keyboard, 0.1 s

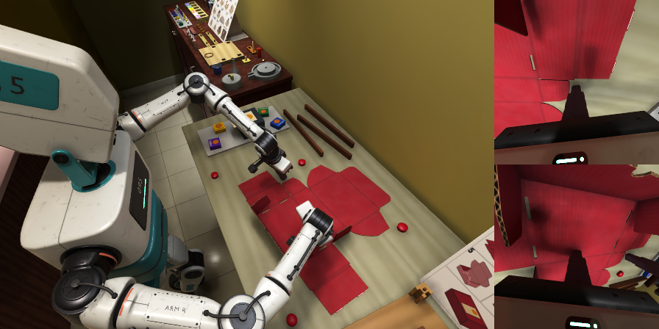R 125 857 481, 4 87 48, -45 -41 79, 0. L 55 859 703, 23 95 22, -67 -1 74, 0. Base. Camera 874, -8 74 67, 99 11 0

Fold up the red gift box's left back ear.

L> d1 r1 s2
